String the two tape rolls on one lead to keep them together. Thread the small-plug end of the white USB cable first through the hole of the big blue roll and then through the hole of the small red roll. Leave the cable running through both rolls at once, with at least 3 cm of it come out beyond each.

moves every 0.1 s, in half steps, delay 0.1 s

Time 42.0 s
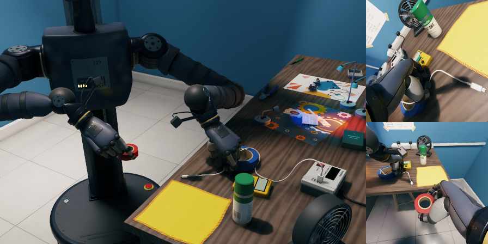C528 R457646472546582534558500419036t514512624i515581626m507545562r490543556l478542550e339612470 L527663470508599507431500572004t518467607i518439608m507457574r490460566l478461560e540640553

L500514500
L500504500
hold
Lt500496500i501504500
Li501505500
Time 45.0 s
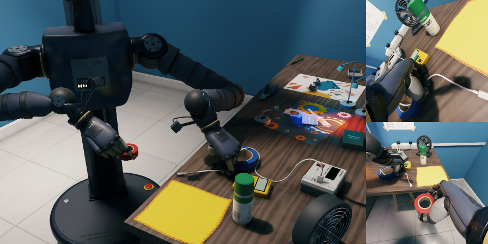C528 R457646472546582534558500419036t514512624i515581626m507545562r490543556l478542550e339612470 L527665470507599507431500572000t518461606i520449608m507455563r490458556l478459551e540642554

L494452501496506502500
L490442500492512504500r500499500
L486438502488516506500e515476511
R503500500500502500500 L483436503485520507500
R510502500 L480440503484524508500
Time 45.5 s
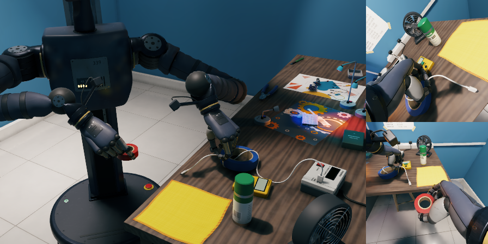C528 R457646472546582534558500419036t515512624i515581626m507545562r490543556l478542550e339613470 L524651470504600499438503579000t518461606i520449608m507455563r490457556l478459551e542637555

R520504500500502500500 L479442502483526513500
R528508498500504500500 L477448501482526514500
R536510499500506500500 L477454501482528514500
R540514499500506500500 L477460501484528515500
R546516498498506499500 L480462500485526517500
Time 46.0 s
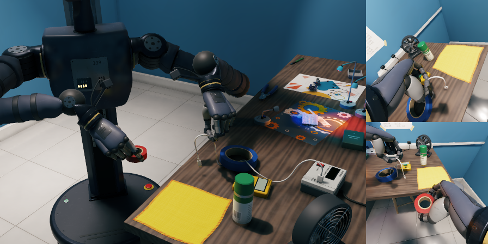C528 R464648471548582532555500417036t515512624i515581626m507545562r490543556l478542550e345614469 L517637470490598484460511591000t518461606i520449608m507455563r490457556l478459551e545634561

R548520498498506499500 L480468500485524517500
R551524498500508500500 L483474500487522515500
R550526499500508500500 L483480500489520515500
R548528498500506500500 L484484498492518514500
R541526498500506500500 L486488499493516513500
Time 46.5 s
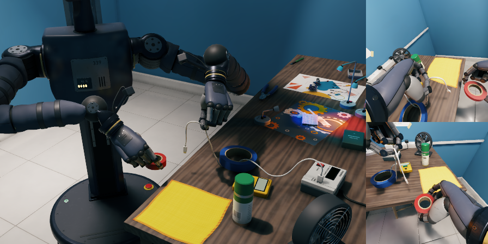C528 R478654471550582529550500413036t515512624i515581626m507545562r490543556l478542550e360618468 L511629469472593476478518596000t518461606i520449608m507455563r490457556l478459551e546634566

R536522499500506500500 L488492499493514510500
R523512499 L493496500495508506500
R510504500498502499500 L497498500
hold
hold
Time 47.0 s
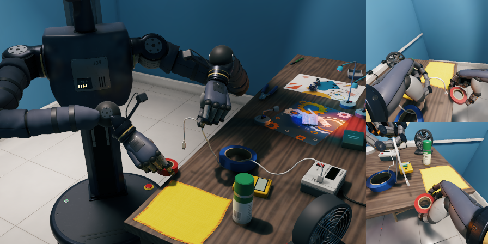C528 R485659470551582527547500412036t515512624i515581626m507545562r490543556l478542550e368622469 L509627469464590475484520597000t518461606i520449608m507455563r490457556l478459551e546635567

hold
hold
hold
hold
R514490505500498500500
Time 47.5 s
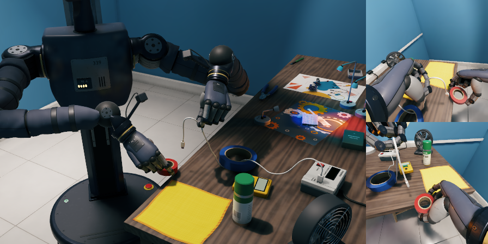C528 R485659470551582527547500412036t515512624i515581626m507545562r490543556l478542550e368622469 L509627469464590475484520597000t518461606i520449608m507455563r490457556l478459551e546635567

R529480511500496500500
R541474515500494500500
R544472517
R535470513500498500500
R523468509
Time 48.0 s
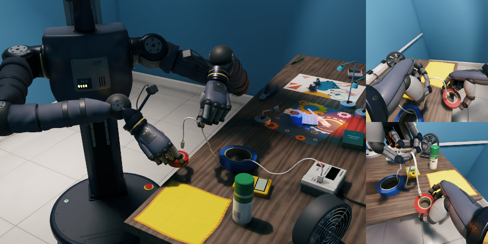C528 R494653474550582529550500413036t515512624i515581626m507545562r490543556l478542550e376619470 L509627469464590475484520597000t518461606i520449608m507455563r490457556l478459551e546635567

R512468504 L499504502
R504468501 L500508500
R502466497 L498512499
R502464494 L496516495
R498460489 L491520489503498500500
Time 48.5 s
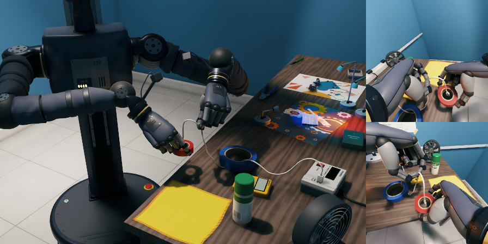C528 R496644474550582529550500414036t515512624i515581626m507545562r490543556l478542550e380613470 L509630469464590475484520597000t518461606i520449608m507455563r490457556l478459551e545636568

R496458482 L490524483506498502500
R501472468 L489520482506498502500
R509488460 L489516482506496502500
R516504465 L492510487
R516512472 L495506494502498501500
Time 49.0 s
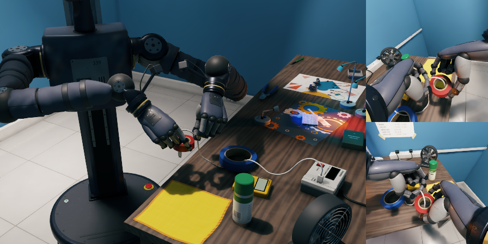C528 R497637466550582529550500414036t515512624i515581626m507545562r490543556l478542550e380609470 L506635465463591479482515597000t518461606i520449608m507455563r490457556l478459551e544639563

R511510485 L498502499
hold
R498500499
hold
hold
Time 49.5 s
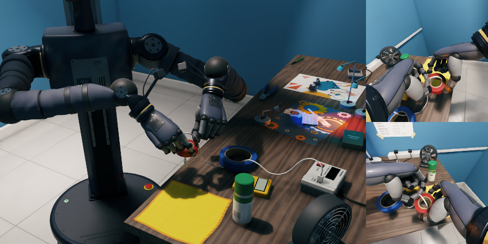C528 R499639464550582529550500414036t515512624i515581626m507545562r490543556l478542550e382610470 L506635464463590479481515597000t518461606i520449608m507455563r490457556l478459551e543639562

hold
hold
hold
hold
R486498505 L495504494
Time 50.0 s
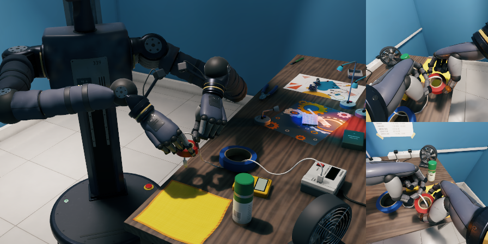C528 R499639464550582529550500414036t515512624i515581626m507545562r490543556l478542550e382610470 L506635464463590479481515597000t518461606i520449608m507455563r490457556l478459551e543639562

R475498511 L489508487503500500500
R469500512t500518498 L487516488
R473504510 L489526492506500499500
R487520508 L497536498506500499500
R501536506500498500500 L506542502504500498500
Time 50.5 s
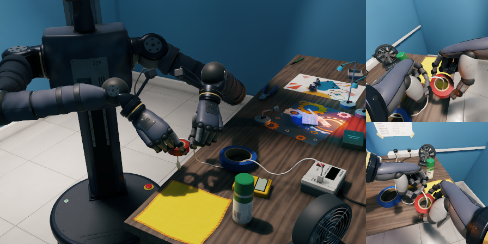C528 R493639466550582528550500413036t514512624i515581626m507545562r490543556l478542550e376610469 L504640462463591482481511598000t518461606i520449608m507455563r490457556l478459551e542641559

R523538506 L523540506504500498500
R541530508500498500500 L539530511506500499500
R552522513500496500500 L552522513506502499500
R554520514 L554518514506502499500
R551524512500498500500 L549520514506500499500
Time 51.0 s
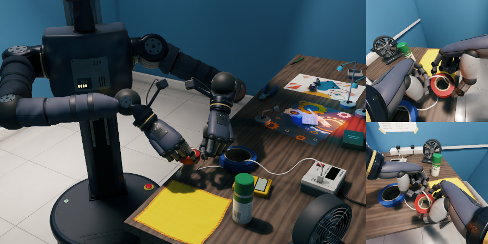C528 R502648468549582530552500415036t513512624i515581626m507545562r490543556l478542550e383614471 L513649465464592487482507598000t518461606i520449608m507455563r490457556l478459551e543641565

R546530511500498500500 L546526511506500499500
R540536509500498500500 L540532509506500499500
R534542507500498500500 L531538508506500499500
R521542505500498500500t502518498 L521538505506500499500
R512536504498498499500t502514499i502486499 L512532504506500499500
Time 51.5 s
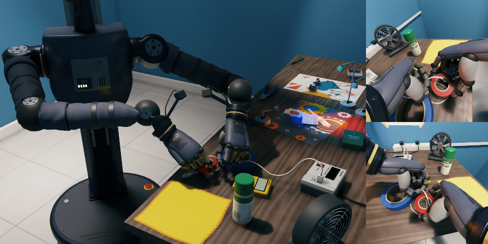C528 R513658471548582531554501416036t513512624i515581626m507545562r490543556l478542550e395619476 L524658468465593492482502598000t518461606i520449608m507455563r490457556l478459551e544640571

R504522501t501505500i501495500 L503518502t500494496i500505496m500500502r500501502l500501501
Rt500499500i500501500 Lt500501499i499496499m500502507r500502506l501502506
Rt499498500i499502500 Lt500506500i499491500m500501507r500502505l501502505
Rt499497500i499503500 Lt500507500i499490500r500501507
Rt499496500i499504500 Lt500507501i499491501m500500503r500501505l500500502
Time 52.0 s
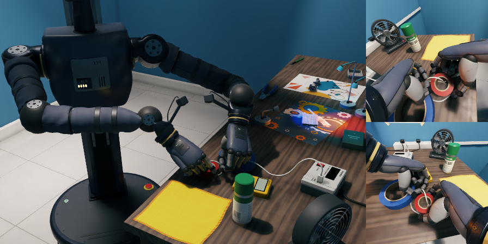C528 R514662471548582531555500416039t514509624i515583626m507545562r490543556l478542550e397621477 L525661468465593494482500598000t518464606i519443607m507457569r490459561l479461556e544641571

Rt500493500i500507500m500499505r500498503l500498504 Li500497500l500500502
Rt501495500m500498507r500497504l501497504 Lm499500504
Rm500499509r500498506l500499504 Li500501500l500500502
Rr500499503l500500502 Lt499500500
Rm500500505r500500502l500500502
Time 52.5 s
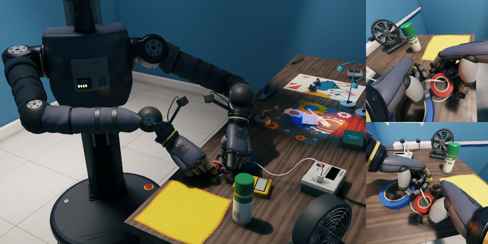C528 R514662471548582531555500416048t514503624i515591626m507543570r490540561l478540555e397621477 L525661468465593494482500598006t518469607i518438608m506457574r490460566l478461558e544641571

Rt501500500r500500502 Lt500499500l501500501
Rl500500502 Lt500499500i500501500
Rr500500502
R500500500r500500502l500500502 Lt500499500
Rr500500502
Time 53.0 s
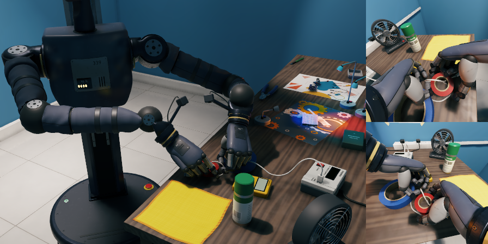C528 R514662471548582531555500416048t515503624i515591626m507543574r490540564l478540557e397621477 L525661468465593494482500598005t517468607i518439608m506457574r490460566l479461559e544641571

Rr500500502
Rl501500501
hold
hold
R500490500l500499501 L504490501t500505500i499495500
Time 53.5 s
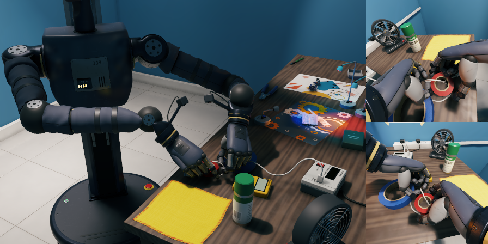C528 R515662471548582531555500416048t515503624i515591626m507543574r490540566l479540559e397621477 L525661468465593494482500598005t518467607i518439608m506457574r490460566l479461559e544641571

R498478499 L513480502
R496470499 L519474504
R492466497 L522470504
R485460489 L529464504
R476454482 L537458507
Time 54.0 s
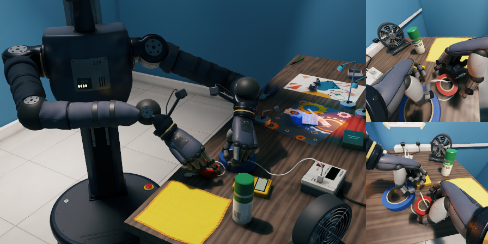C528 R513655471548582531555500416048t515503624i515591626m507543574r490540566l478539560e396618477 L530655469465593494482500598012t518472607i517434608m506457574r490460566l479461559e545638571

R465448477 L543450509
R457442474e458448479 L546448508
R454442472e455446480 L549448508
R455444470 L546450508
R462456475 L537460507
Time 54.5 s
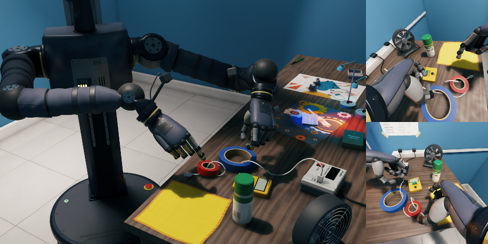C528 R503640464548582531555499416048t515503624i515591626m507543574r490540566l478539560e386608472 L542641471465593493482500598012t518472607i517434608m506457574r490460566l479461559e547632569

R471468482 L528472506
R484482491 L516486502
hold
L500500500
hold
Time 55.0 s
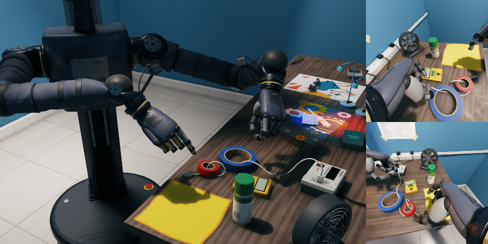C528 R498634460548582531555500416048t515503624i515591626m507543574r490540566l478539560e380604470 L547636472465593494482500598012t518472607i517434608m506457574r490460566l479461559e547630568

hold
hold
hold
hold
R500500500
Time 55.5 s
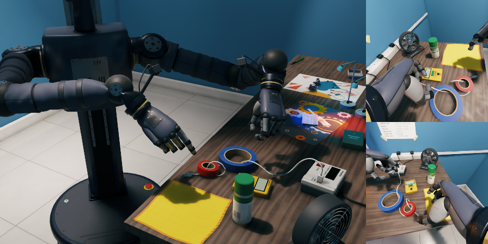C528 R498634460548582531555500416048t515503624i515591626m507543574r490540566l478539560e380604470 L547636472465593494482500598012t518472607i517434608m506457574r490460566l479461559e547630568

hold
hold
R500500500
done
